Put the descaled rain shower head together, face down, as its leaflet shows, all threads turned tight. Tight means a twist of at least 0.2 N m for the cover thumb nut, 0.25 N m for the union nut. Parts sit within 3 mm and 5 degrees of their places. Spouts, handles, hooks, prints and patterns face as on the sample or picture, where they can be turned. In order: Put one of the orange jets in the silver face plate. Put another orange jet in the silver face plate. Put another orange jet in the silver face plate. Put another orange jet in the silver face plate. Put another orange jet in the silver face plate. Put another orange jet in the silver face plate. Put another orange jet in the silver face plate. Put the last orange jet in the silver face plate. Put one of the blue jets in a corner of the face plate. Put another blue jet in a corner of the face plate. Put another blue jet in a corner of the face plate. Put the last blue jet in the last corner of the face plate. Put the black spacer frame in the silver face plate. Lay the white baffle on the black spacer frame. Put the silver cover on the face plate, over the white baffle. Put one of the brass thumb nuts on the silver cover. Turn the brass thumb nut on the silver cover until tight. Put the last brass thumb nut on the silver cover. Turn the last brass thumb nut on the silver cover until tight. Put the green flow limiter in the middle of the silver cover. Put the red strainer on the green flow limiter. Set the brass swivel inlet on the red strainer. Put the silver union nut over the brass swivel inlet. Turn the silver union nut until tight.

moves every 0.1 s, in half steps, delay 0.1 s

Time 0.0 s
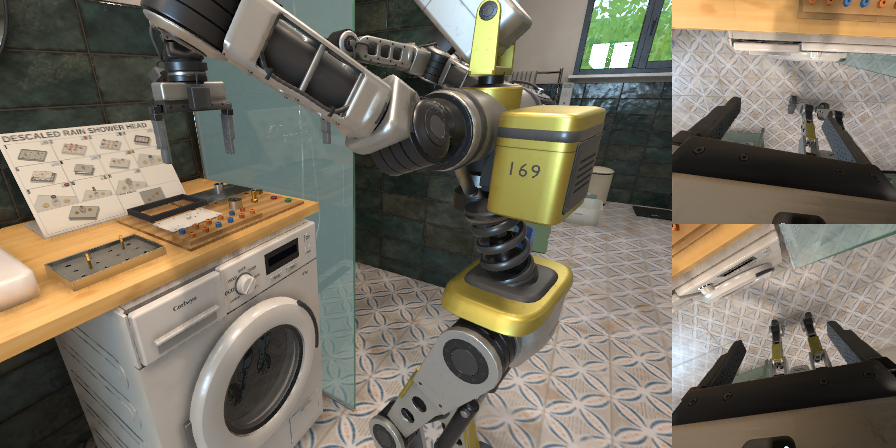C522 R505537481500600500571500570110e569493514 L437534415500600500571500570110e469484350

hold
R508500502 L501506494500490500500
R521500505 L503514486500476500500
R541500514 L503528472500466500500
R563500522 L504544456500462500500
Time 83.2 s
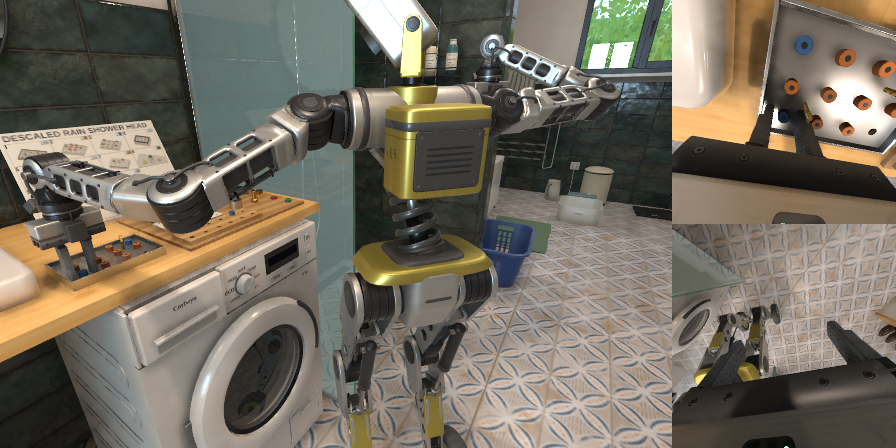C522 R608538519500600500597500526110e665516490 L368593410500600500556500583027e437547389

L501470502
L508448514
L520434528
L535440553
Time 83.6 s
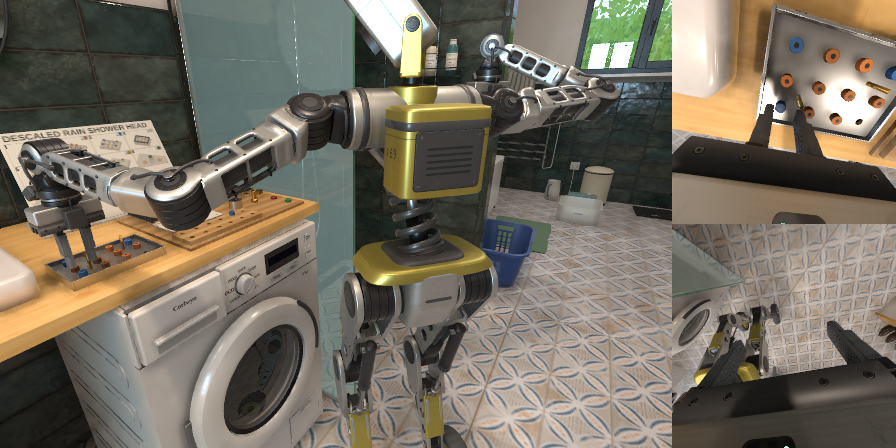C522 R608538519500600500597500526110e665516490 L370582413500600500556500583027e436545389

L548456572
L556476584
L561490587e498510507
L561498589e494508510
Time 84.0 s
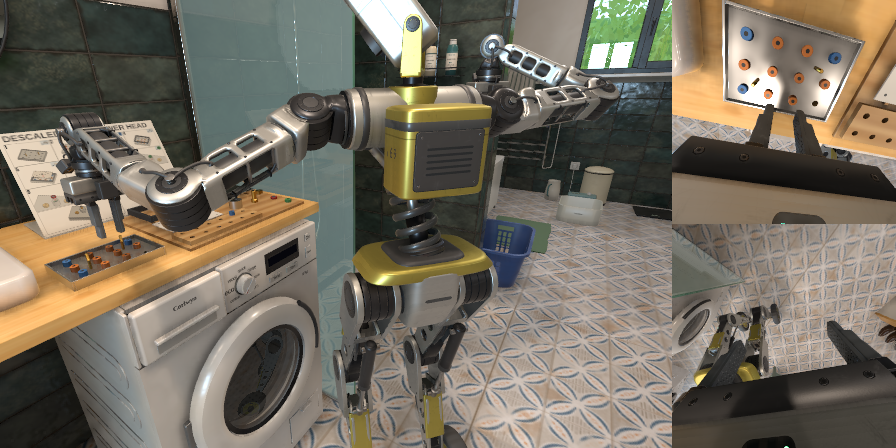C522 R608538519500600500597500526110e665516490 L380576428499600500556501583027e436546389

L561500589e490506515
L559502590e485504521
L559502590e480500524
L560500590e474494528
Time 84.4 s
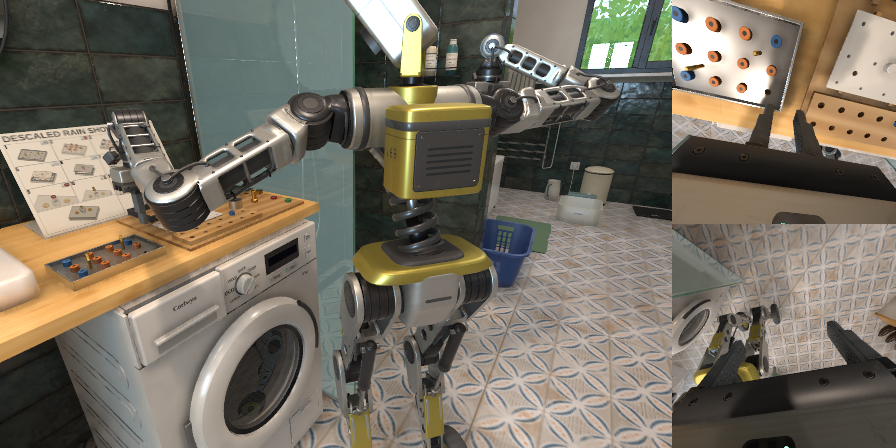C522 R608538519500600500597500526110e665516490 L393576446499600499556501583027e434548392

L561500589
L561500589
L559502590
L559502590
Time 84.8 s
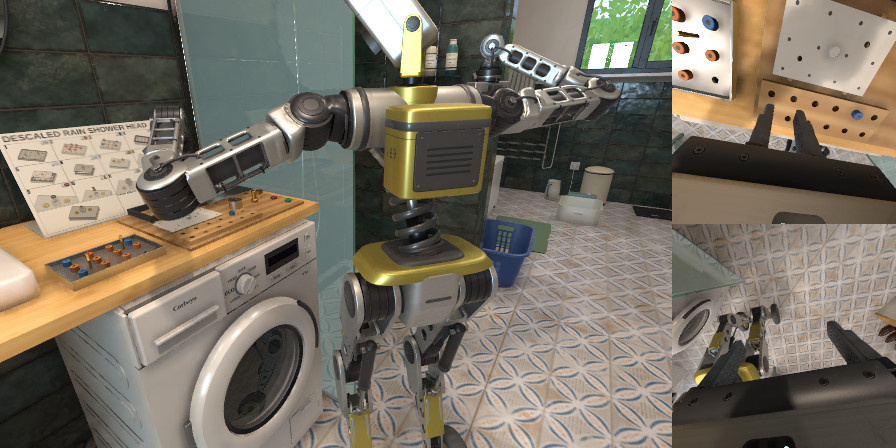C522 R608538519500600500597500526110e665516490 L406576465499600499556501583027e428545399

L559506590
L559516588
L554528585
L542544563
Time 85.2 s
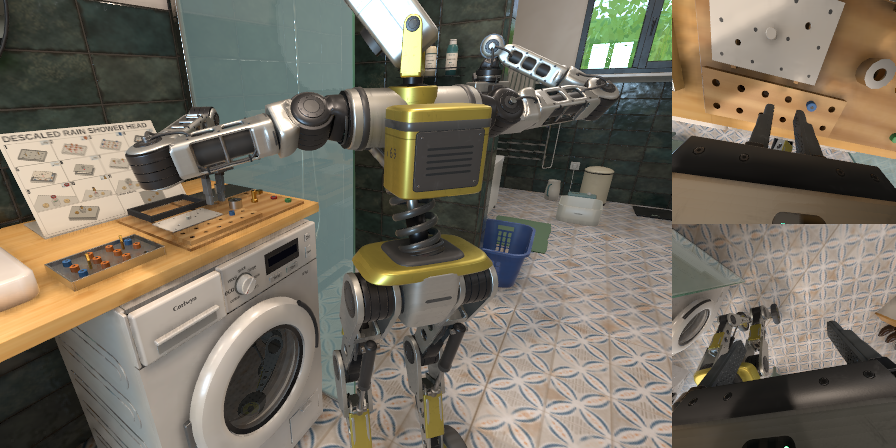C522 R608538519500600500597500526110e665516490 L420579486500600499556501583027e417532414

L526556541
L512552520
L502536508
L499518502
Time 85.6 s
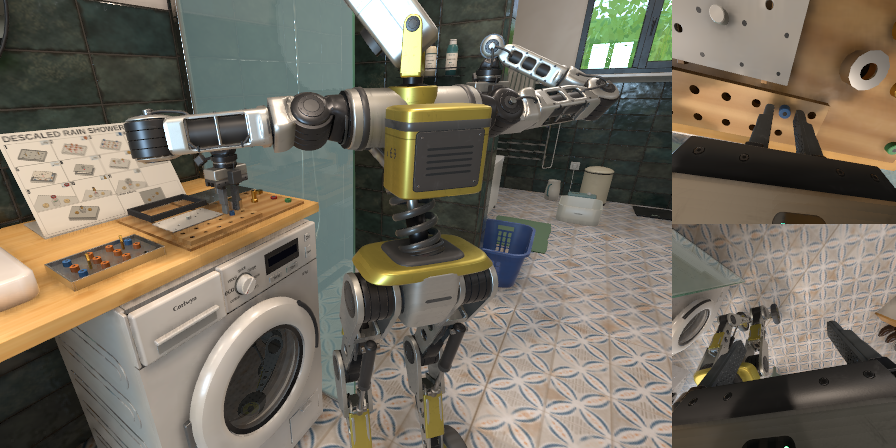C522 R608538519500600500597500526110e665516490 L423589491500600500556500583027e414525420

hold
hold
L500500500
L500500500500500500473
hold
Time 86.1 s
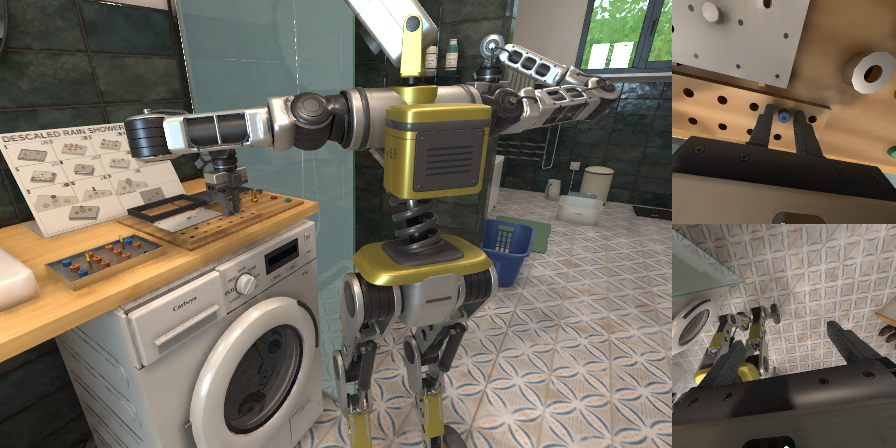C522 R608538519500600500597500526110e665516490 L423590491500600500556500583027e415525420

hold
hold
L500498500
L500488500
L499472498
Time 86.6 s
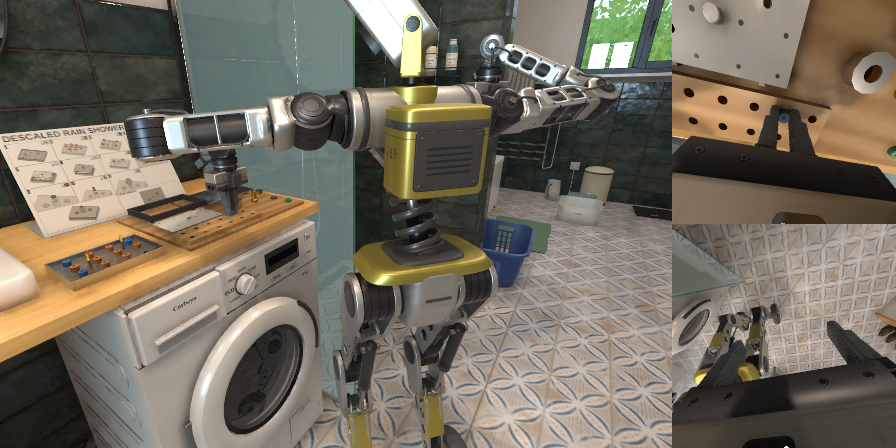C522 R608538519500600500597500526110e665516490 L423590491500600500556500583014e414525420

L492452488
L482438474e510526468
L466446451
L454462430
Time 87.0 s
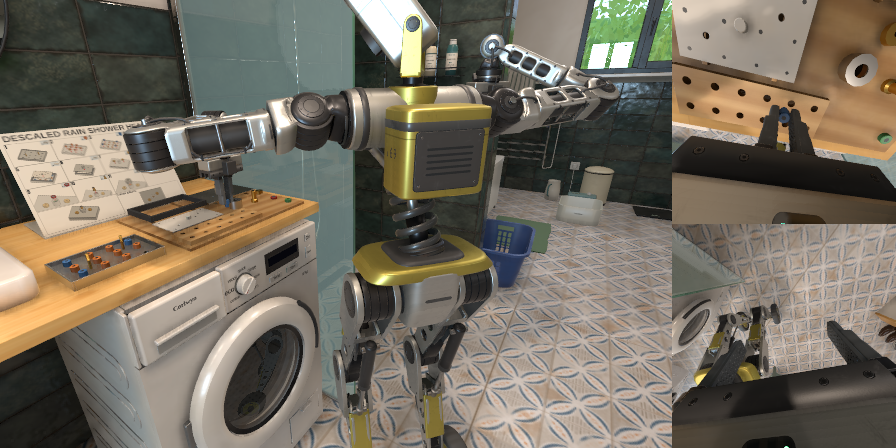C522 R608538519500600500597500526110e665516490 L419578486500600500556500583014e417532414

L445478420
L442490414
L442498414
L442502414e537532455
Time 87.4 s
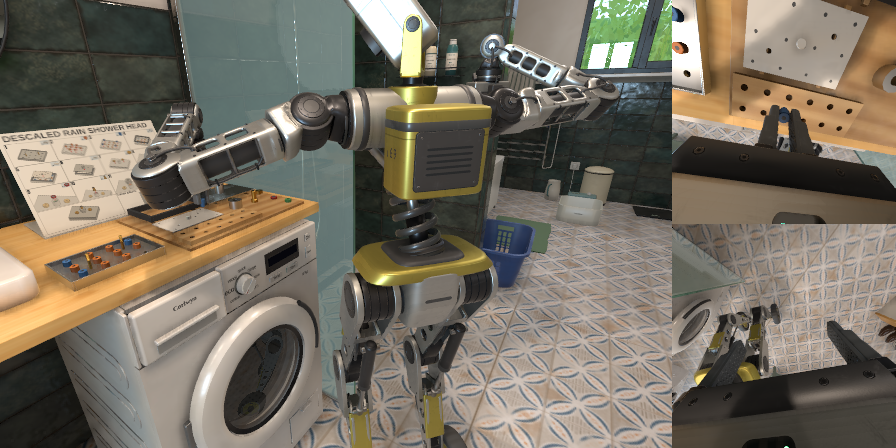C522 R608538519500600500597500526110e665516490 L408575468500600501556499583014e425545402

L442502414e535520460
L442502414e532516464
L442508414e530512467
L442518416
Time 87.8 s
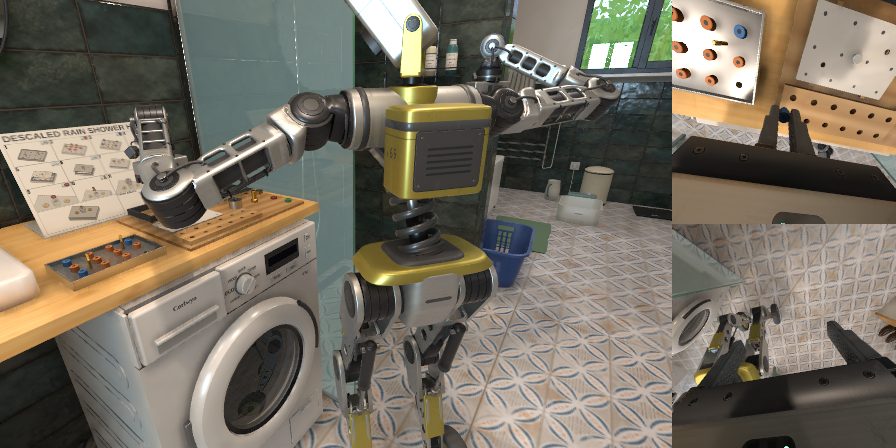C522 R608538519500600500597500526110e665516490 L395575450500600500556499583014e432548395

L450530429
L462542444
L477542467
L491534488
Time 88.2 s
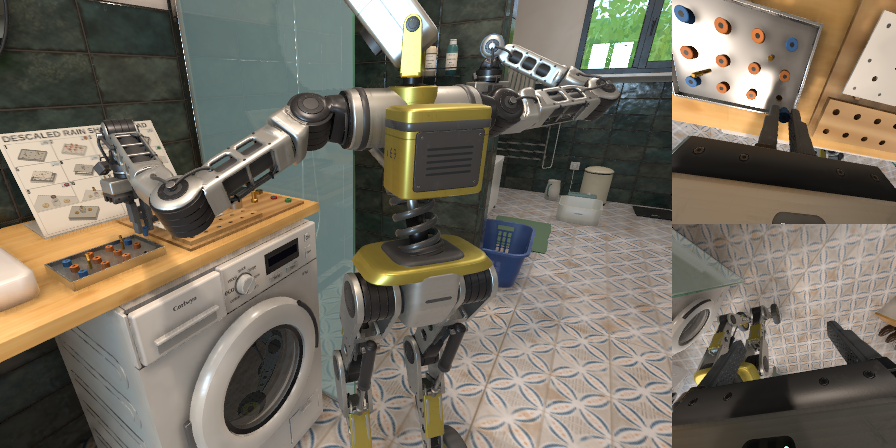C522 R608538519500600500597500526110e665516490 L388582438500600500556500583014e436550391

L498518499
L500506500
hold
hold
L501510502
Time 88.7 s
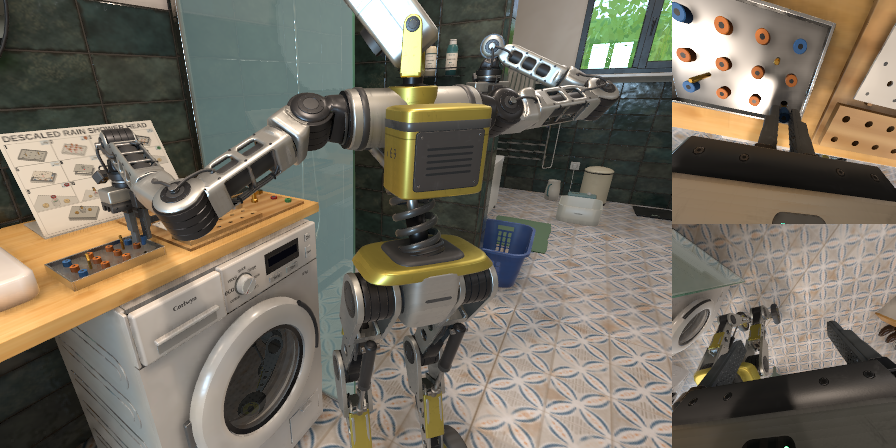C522 R608538519500600500597500526110e665516490 L387585437500600500556500583014e438551390

L500522500
L500528500
L500526500
L500522500
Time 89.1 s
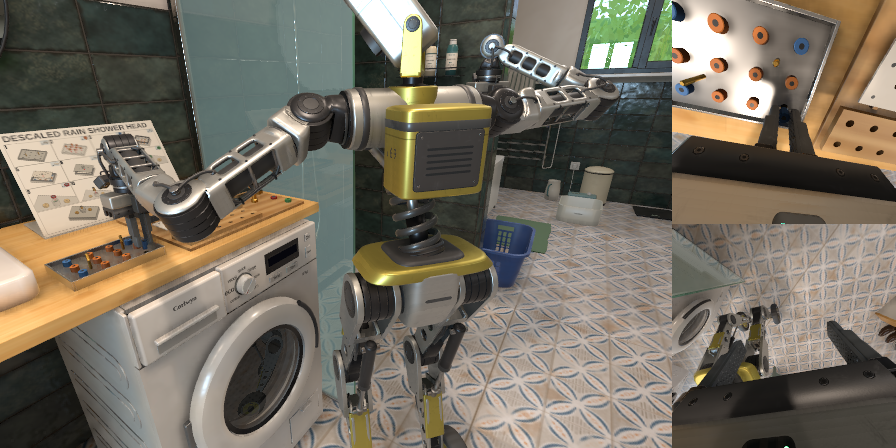C522 R608538519500600500597500526110e665516490 L387590438500600500556500583014e439552390

L500518500
L500510500
L500504500
hold
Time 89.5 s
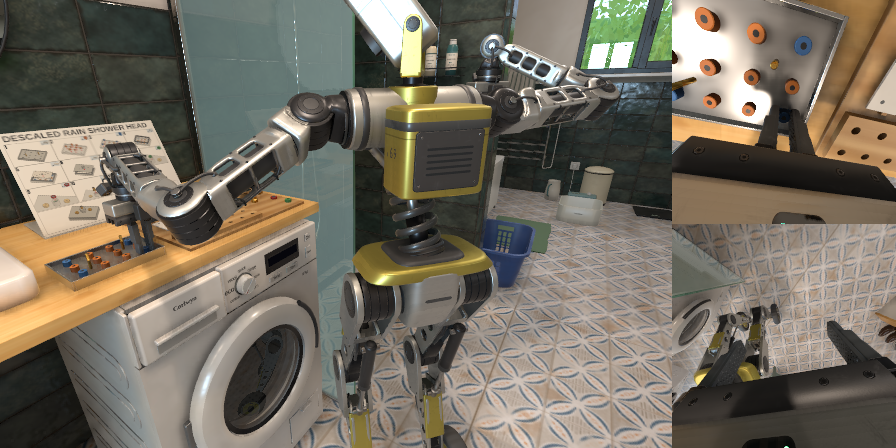C522 R608538519500600500597500526110e665516490 L387592438500600500556500583014e439553390

hold
L500502500500500500510
hold
hold
hold
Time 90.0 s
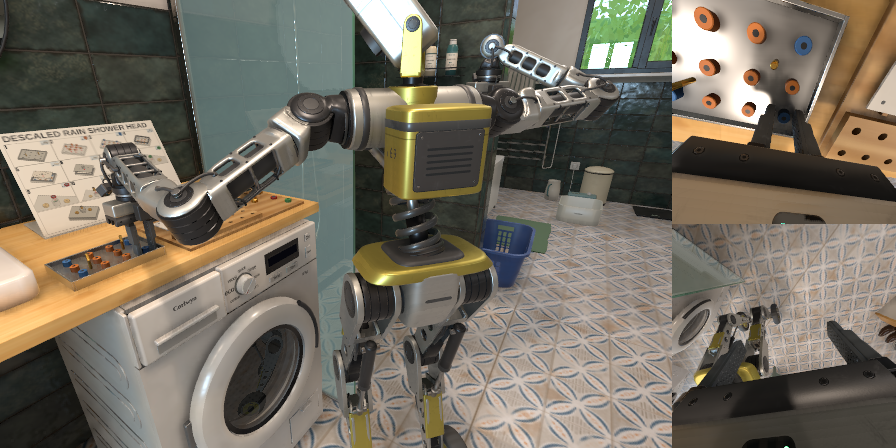C522 R608538519500600500597500526110e665516490 L387593438500600500556500583024e439553390

L500490500
L500478500
L499464504500492500500
L498452509500478500500
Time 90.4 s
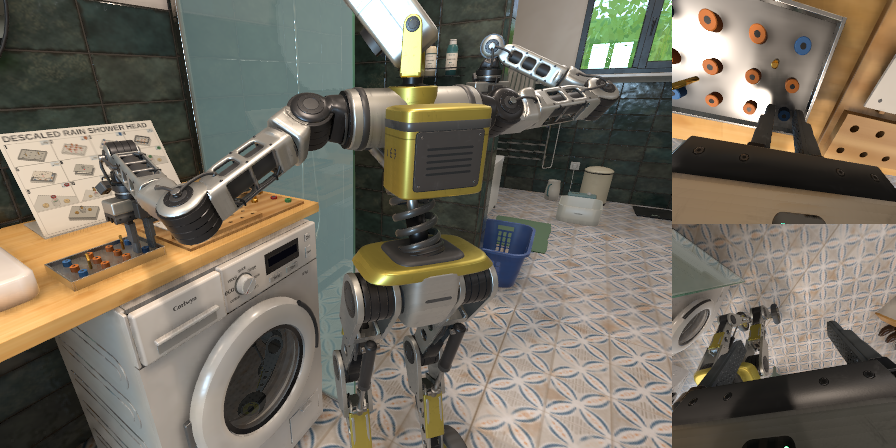C522 R608538519500600500597500526110e665516490 L387591437500600500556500583024e439553390

L498450523500466500500
L496454540500462500500e469484525
L496466553500462500500e465480530
L493478560500462500500e462468529
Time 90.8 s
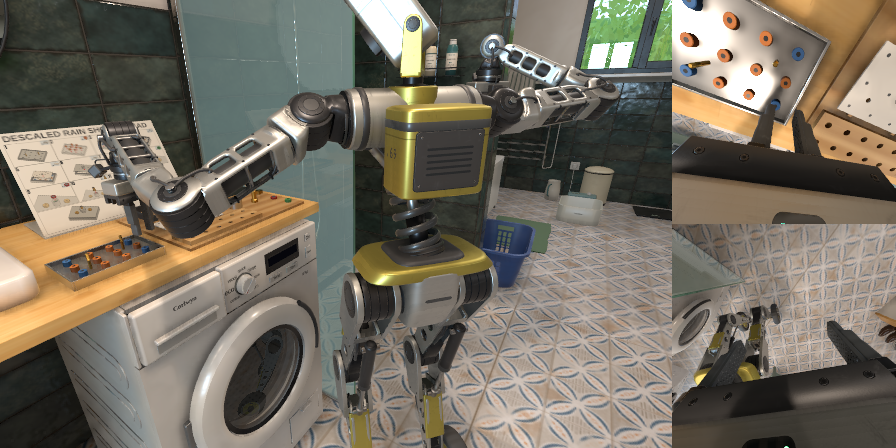C522 R608538519500600500597500526110e665516490 L386580444500600500534500594024e432549396

L493488564500462500500e462462529
L493494566500460500500e465468532
L494498568502460499500e467474538
L494500568502462499500
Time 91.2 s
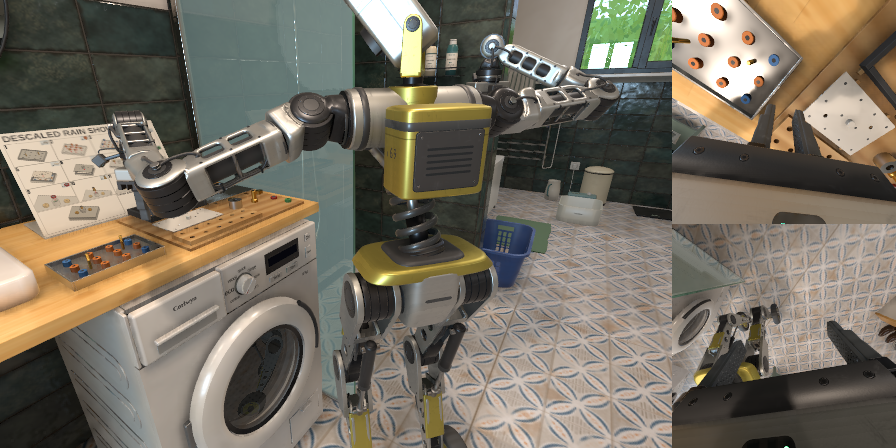C522 R608538519500600500597500526110e665516490 L385577456500600499509501600024e426544401

L494500568500462500500
L494500568500462500500
L494500568502460499500
L494500568502460501500
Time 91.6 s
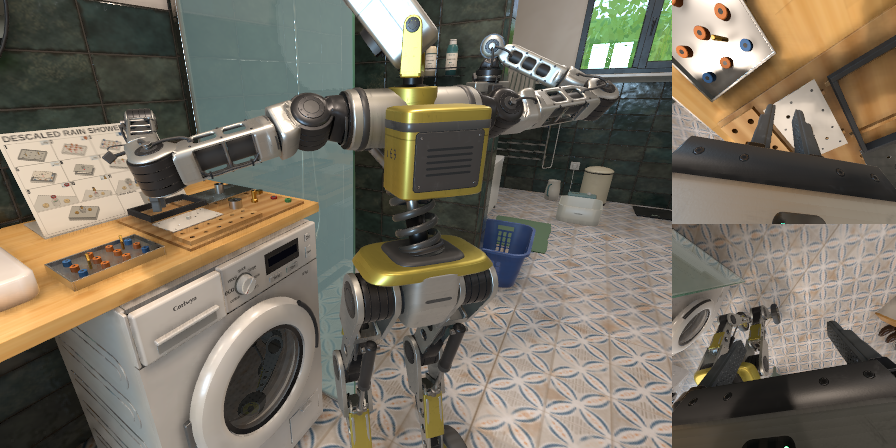C522 R608538519500600500597500526110e665516490 L384577472500600499477501597024e418534412

L494498568501462502500
L494498568500462500500
L495500566502462499500
L494502562502462499500
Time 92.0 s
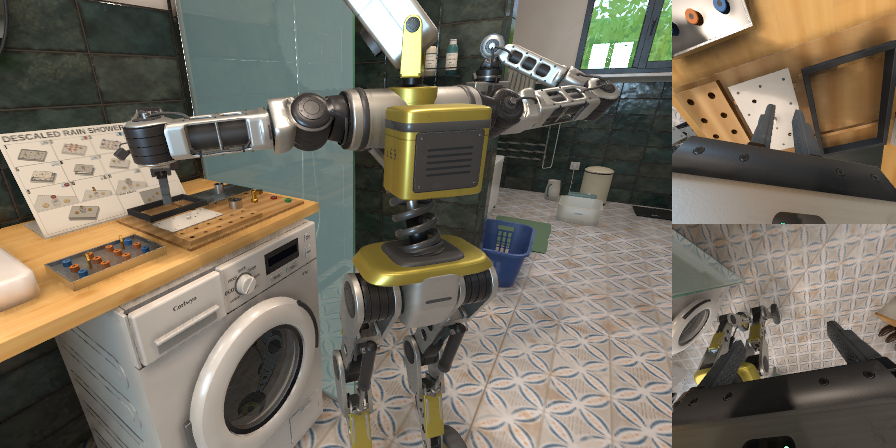C522 R608538519500600500597500526110e665516490 L382577485500600499454501589024e414525421

L494502555500462500500
L496502547500462500500
L497504534501462502500
L498506521502462501500
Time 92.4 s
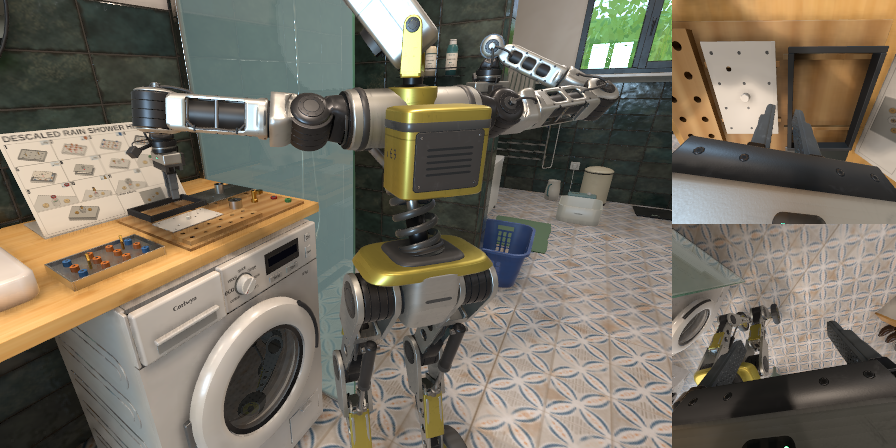C522 R608538519500600500597500526110e665516490 L381578497500600499431501572024e413513433

L499504511502470499500
L499502504500484500500
hold
hold
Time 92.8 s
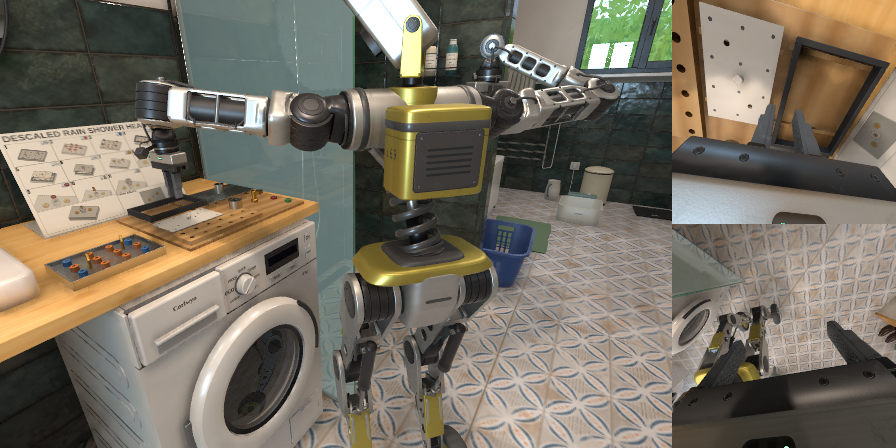C522 R608538519500600500597500526110e665516490 L381579500500600500417500555024e413511437

hold
L502508501
L503520503
L502536501500502500500
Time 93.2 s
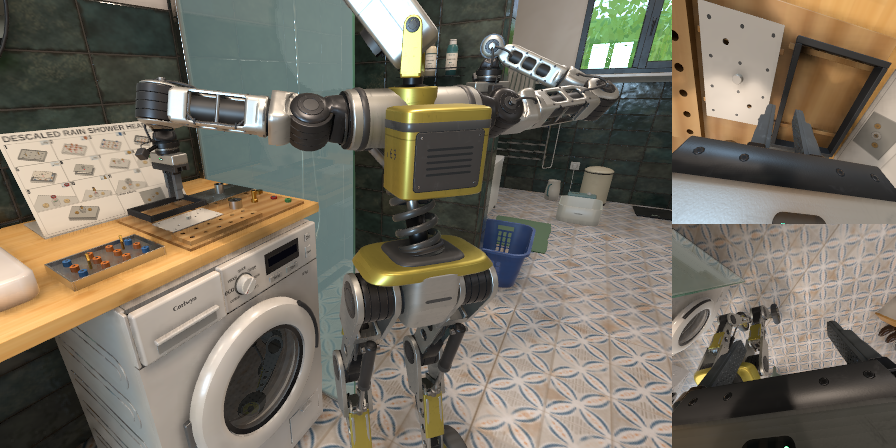C522 R608538519500600500597500526110e665516490 L381580500500600500417500556024e413511437

L502544501e500496515
L500538500e500496515
L500526500e500498508
L500514500e500500506
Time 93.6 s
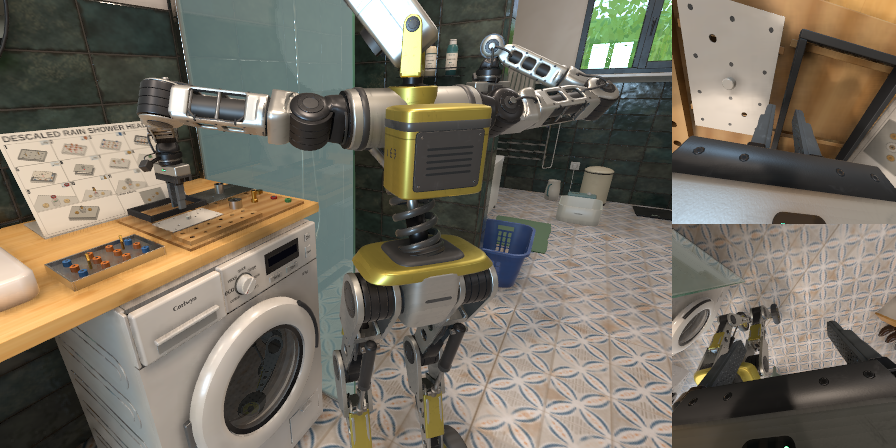C522 R608538519500600500597500526110e665516490 L381588500500600500417500556024e413511439

Le501498502
hold
hold
L500500500500500500476
hold
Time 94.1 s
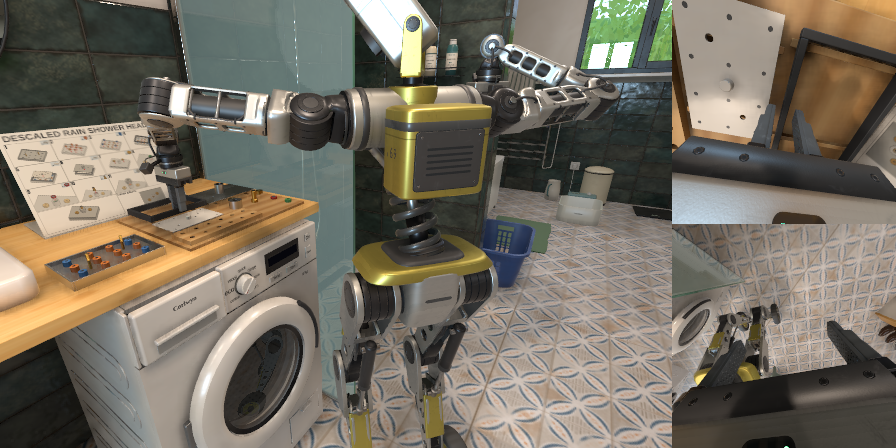C522 R608538519500600500597500526110e665516490 L382589500500600500417500556024e413511440

hold
hold
L500498500
L500486500
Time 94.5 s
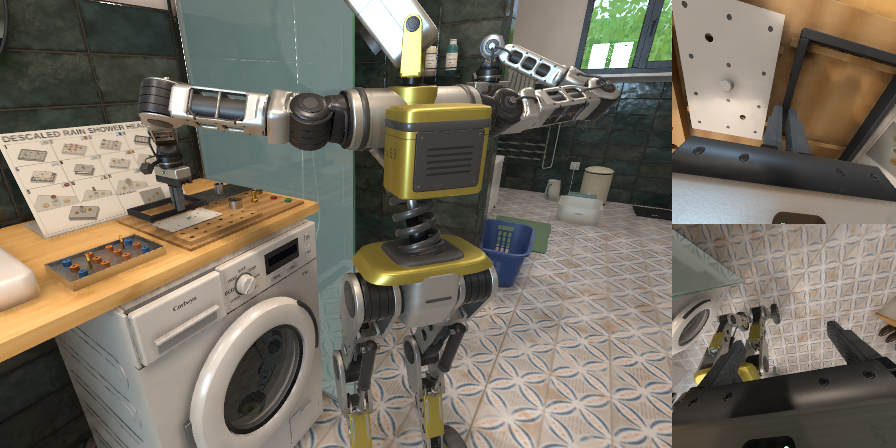C522 R608538519500600500597500526110e665516490 L382589500500600500417500556007e413511440

L499468498
L500446485
L501432466
L501444435
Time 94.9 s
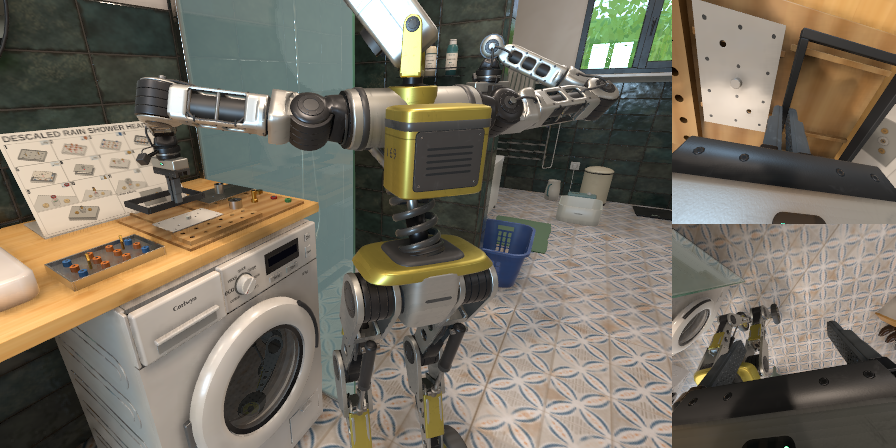C522 R608538519500600500597500526110e665516490 L382578497500600500417500556007e413511433

L500468409
L501490396e521638418
L502498394e532626435
L501502390e538590440
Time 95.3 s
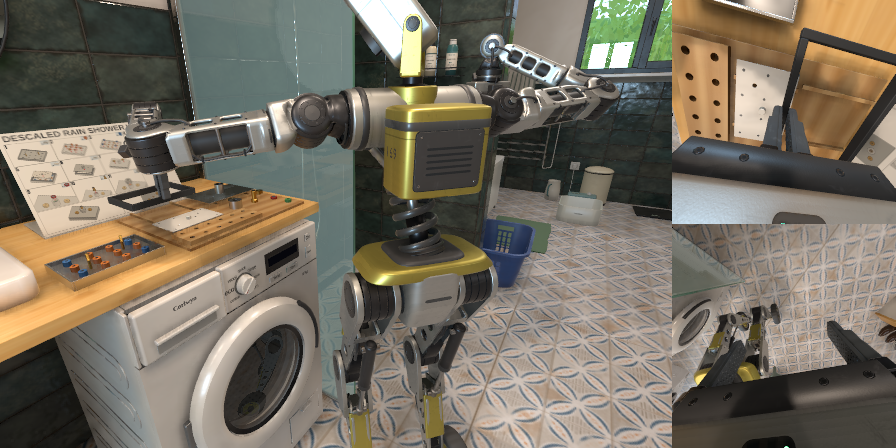C522 R608538519500600500597500526110e665516490 L382574477500600501418499557007e417536416

L501502388498498499500e539554436
L501502388e539524429
L501500388498500501500e541514431
L501498388e543518438
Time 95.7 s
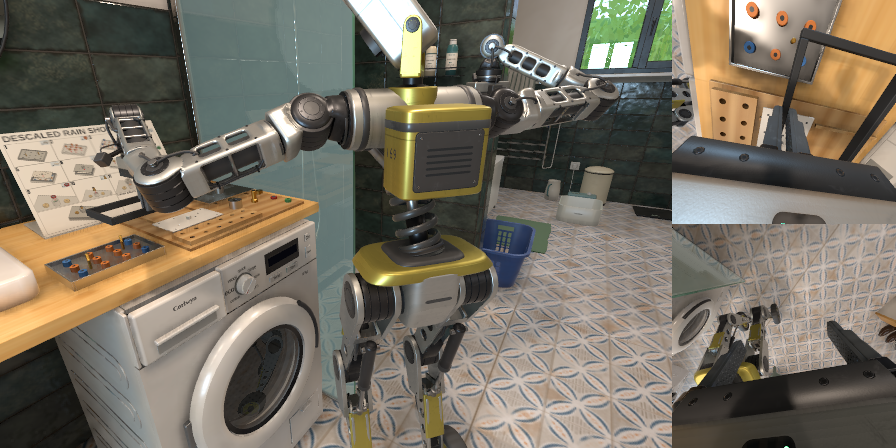C522 R608538519500600500597500526110e665516490 L382574454500600501417500556007e426545402

L499500390e544524449
L502502392e545520453
L500506394e545510453
L500524409
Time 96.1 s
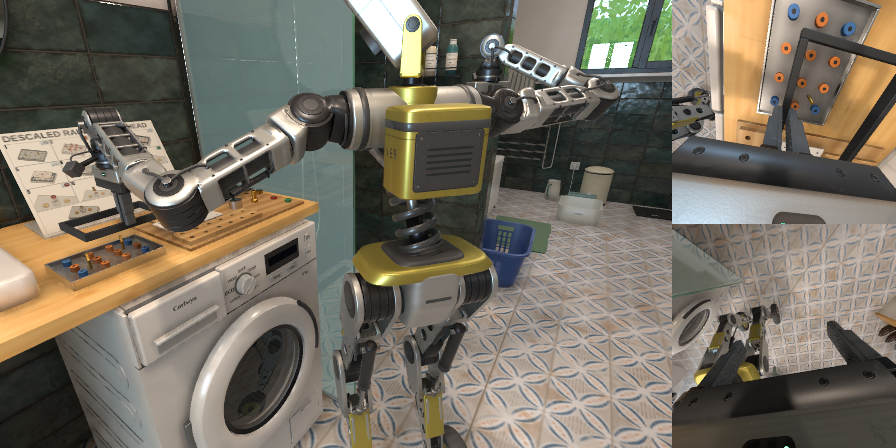C522 R608538519500600500597500526110e665516490 L382575431500600500417500556007e435549391

L501542427
L501544458
L500536485
L500520500
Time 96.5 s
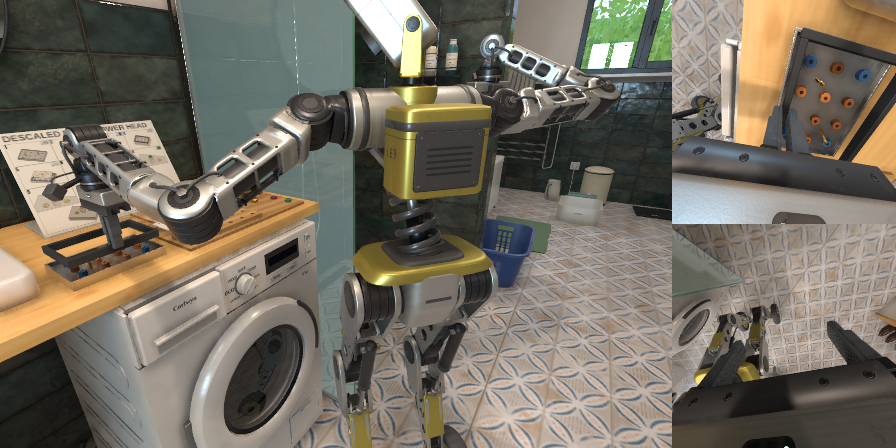C522 R608538519500600500597500526110e665516490 L382583421500600500417500556007e442552387

L498506501500498500500
L500500500
hold
L500502500501500502500
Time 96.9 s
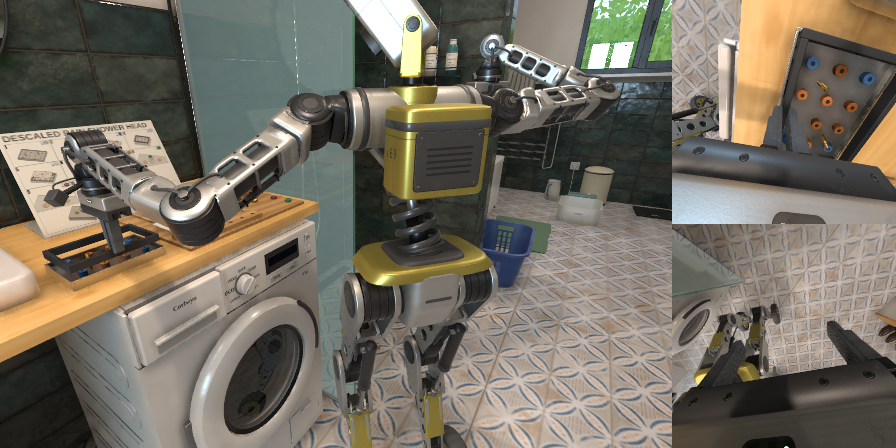C522 R608538519500600500597500526110e665516490 L382584421500600500417500555007e442552387

L498510501500500508500
L498516501501500512500
L498516501500500508500
L500512500
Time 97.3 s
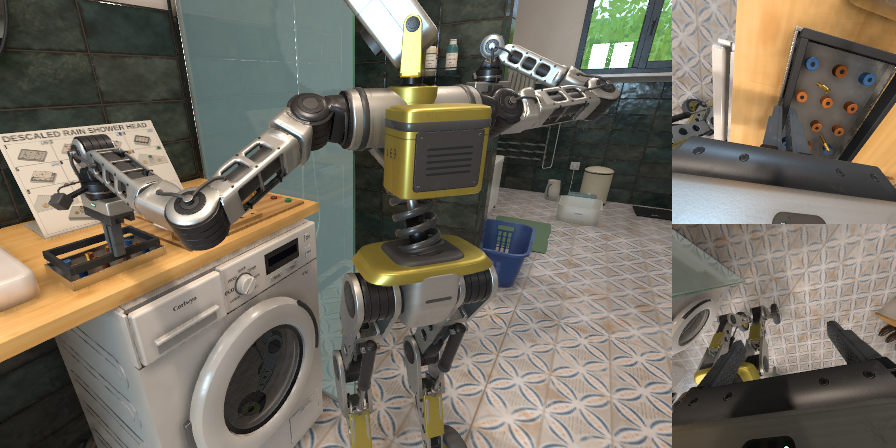C522 R608538519500600500597500526110e665516490 L382587421494600500417495555007e444554386

L502508499
L504504501
L504506501
L502510501501500498500
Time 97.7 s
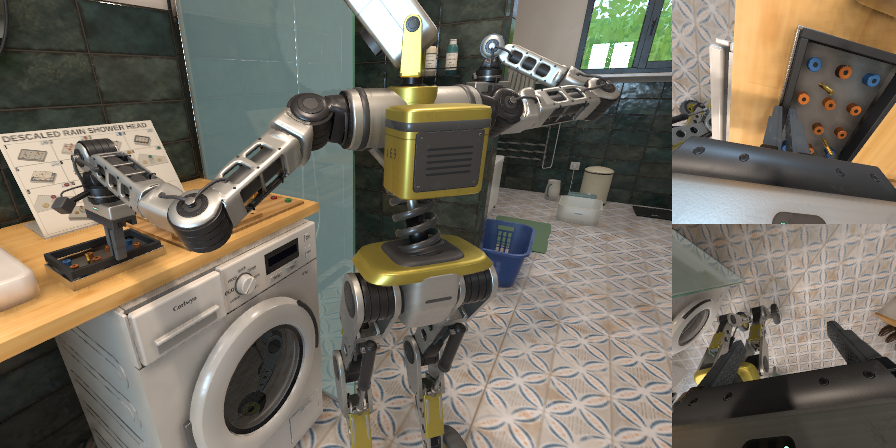C522 R608538519500600500597500526110e665516490 L383588421494600500417495555007e445554386

L500512500500500492500
L498510499501498489500
L498504499500498492500
L500500500499500498500
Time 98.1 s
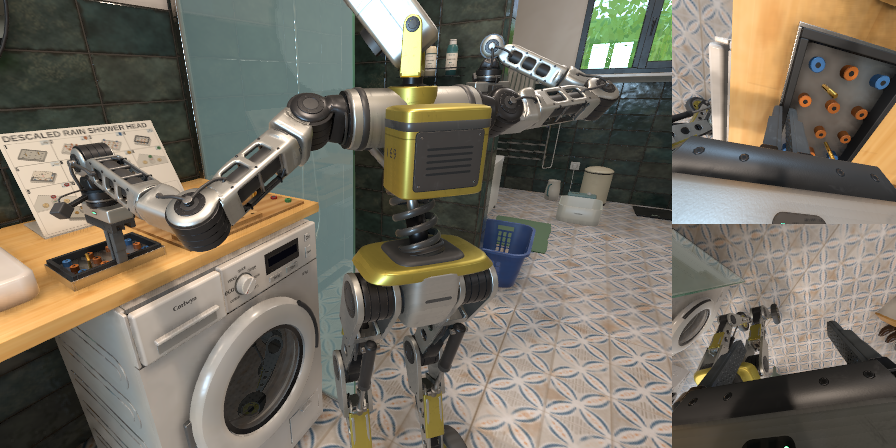C522 R608538519500600500597500526110e665516490 L382590421500600500417499555007e444554387

hold
hold
L500500500500500500519
hold
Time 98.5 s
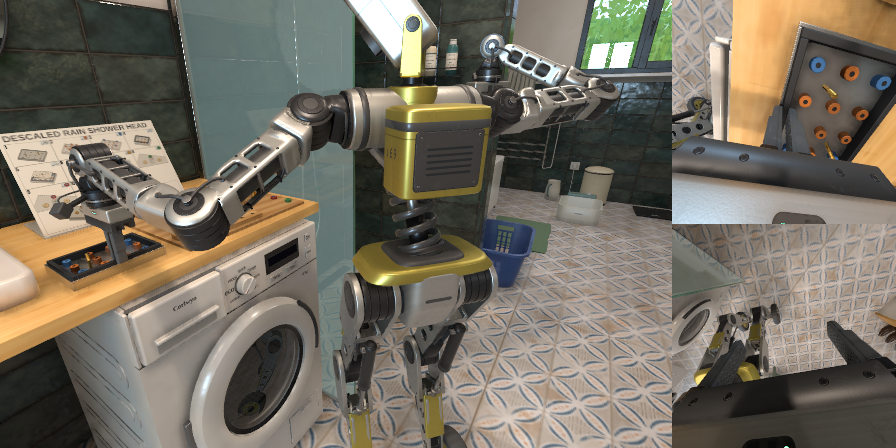C522 R608538519500600500597500526110e665516490 L382590421500600500417500555007e443554387

hold
hold
L500498500
L500488500
L501472502500502500500
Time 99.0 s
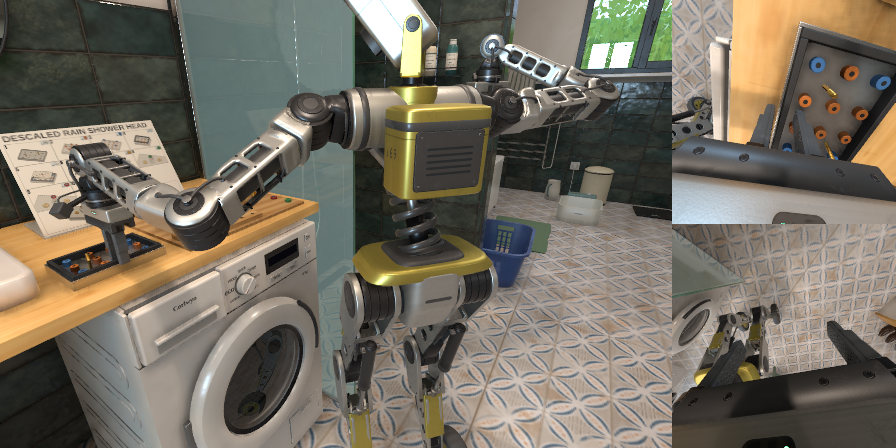C522 R608538519500600500597500526110e665516490 L382590421500600500417500555026e443554387

L502456514500514500500e485478500
L504446530500526500500
L510454551500534500500
L513468571500536500500
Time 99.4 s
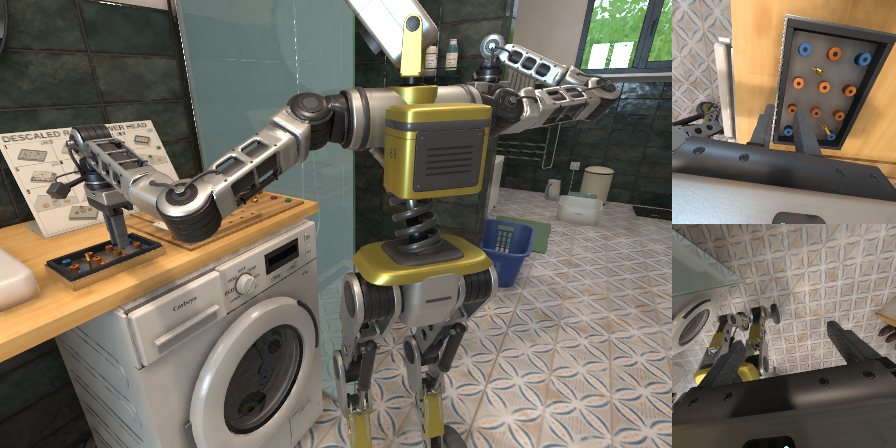C522 R608538519500600500597500526110e665516490 L383580425500600500424500566026e440551387

L514484581500538500500
L515494585500538500500
L515498585499538498500
L515500585500536500500e465476530
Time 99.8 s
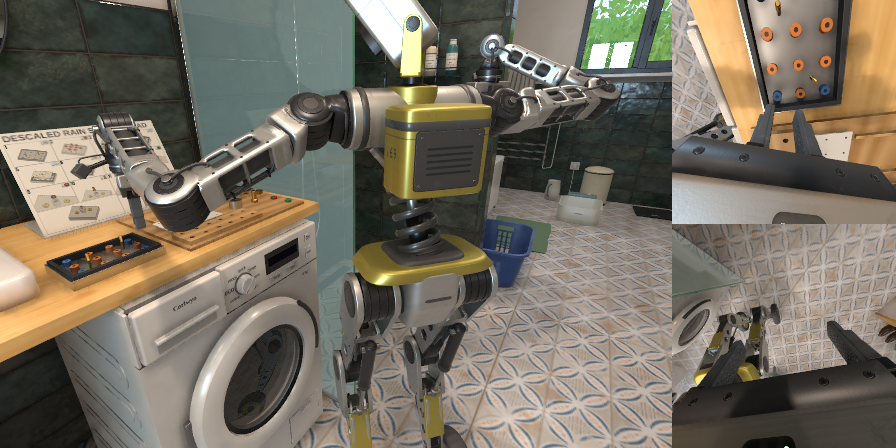C522 R608538519500600500597500526110e665516490 L386577442500600500446500584026e434548393

L515500585502536499500
L515500585502536499500
L515500585502538499500
L515500585500538500500
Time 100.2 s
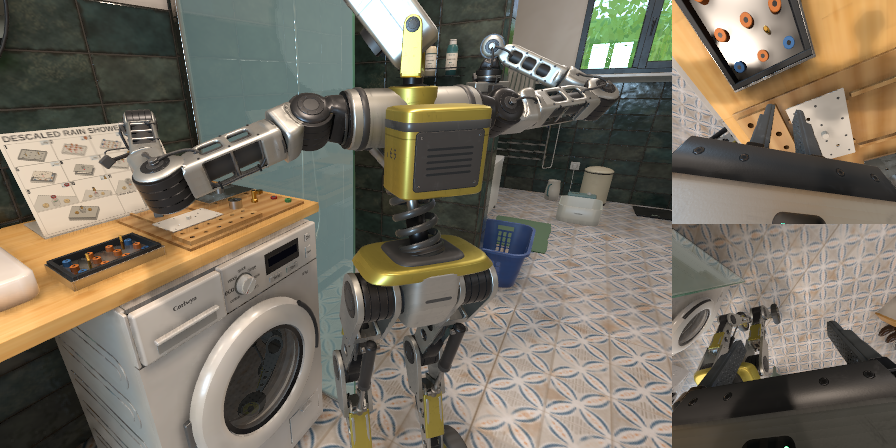C522 R608538519500600500597500526110e665516490 L390577463500600500474500597026e424541402

L515502585500536500500
L514504583502536499500
L514510573502538499500
L510516559500538500500
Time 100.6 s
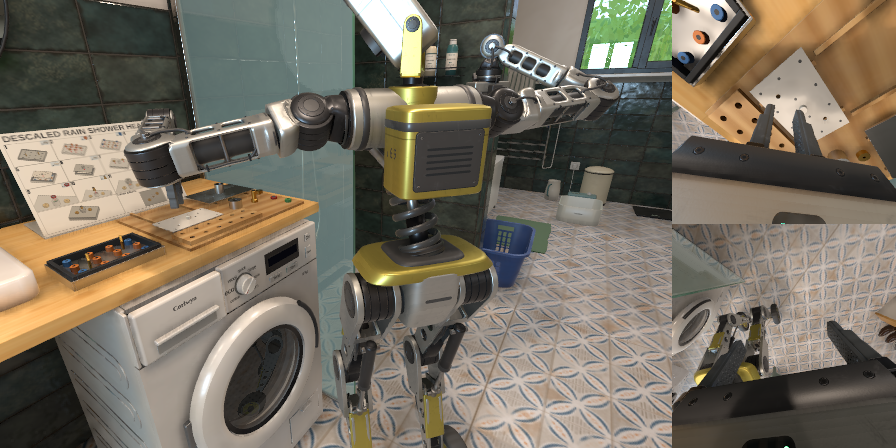C522 R608538519500600500597500526110e665516490 L392578478500600500498500600026e419534411

L506520538500536500500
L503518518502534499500
L502510506502522499500
hold
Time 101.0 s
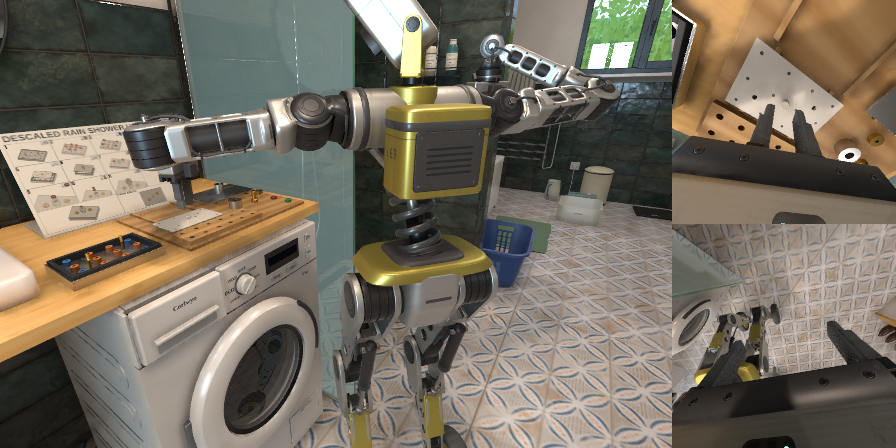C522 R608538519500600500597500526110e665516490 L394582485500600500524500597026e416528417

L500500500
hold
L500502500
L500508500
L500516500
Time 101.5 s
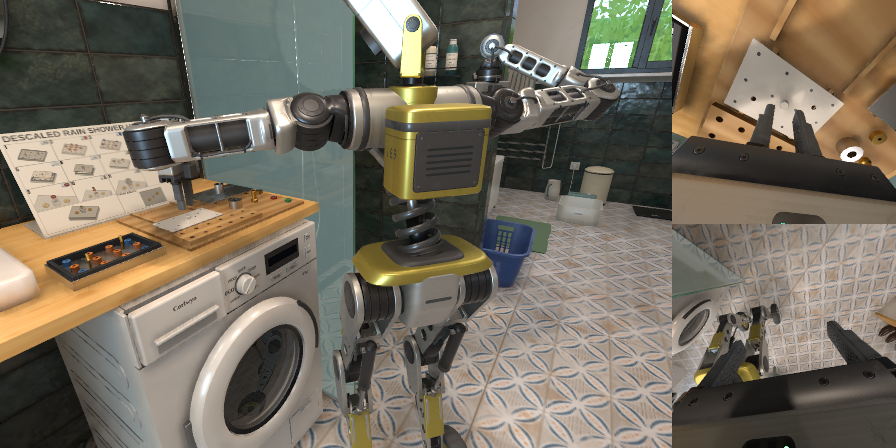C522 R608538519500600500597500526110e665516490 L394583486500600500524500597026e416528417

L500528500
L501534502
L502530499
L502522499
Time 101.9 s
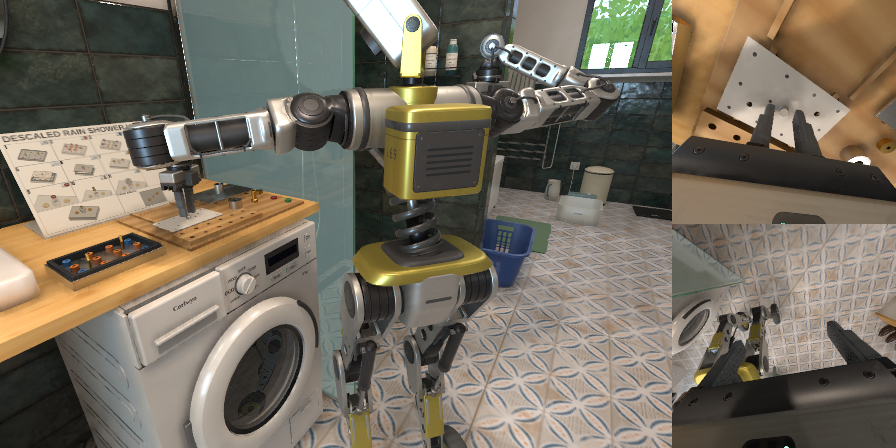C522 R608538519500600500597500526110e665516490 L394589486500600500524500597026e415528417

L500512500
hold
hold
hold
L500500500500500500474
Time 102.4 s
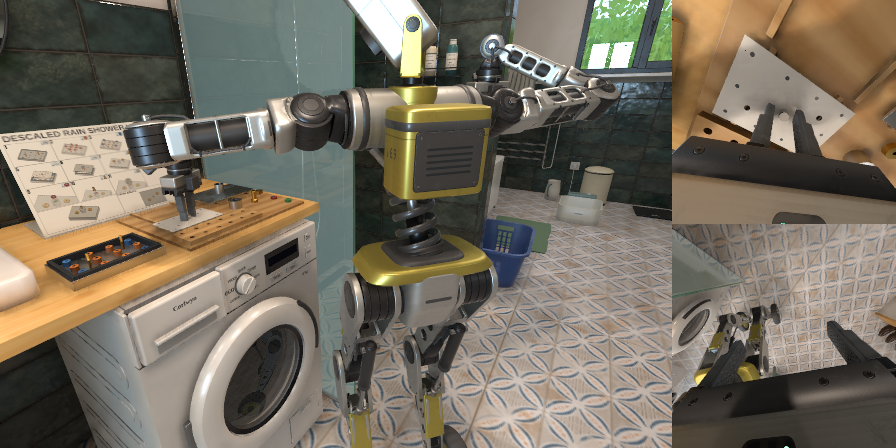C522 R608538519500600500597500526110e665516490 L394590486500600500524500597026e415528417

hold
hold
hold
L500492500
L500482500
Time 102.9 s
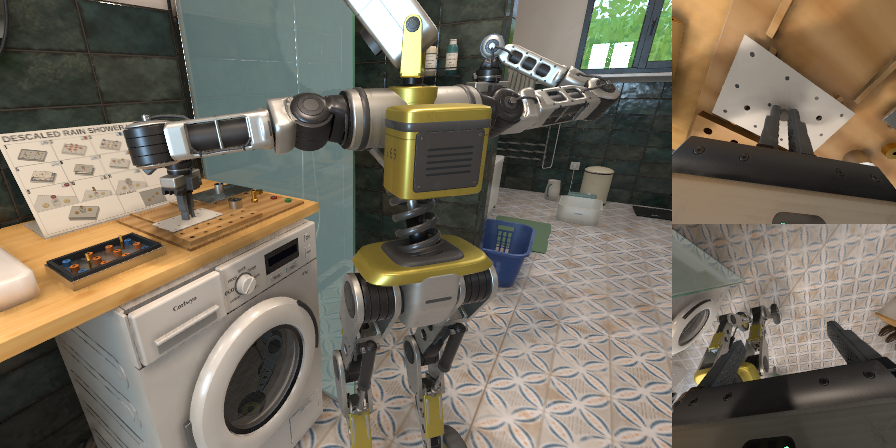C522 R608538519500600500597500526110e665516490 L394590486500600500524500597013e415528417

L499462496
L496442486
L486440464
L476452436
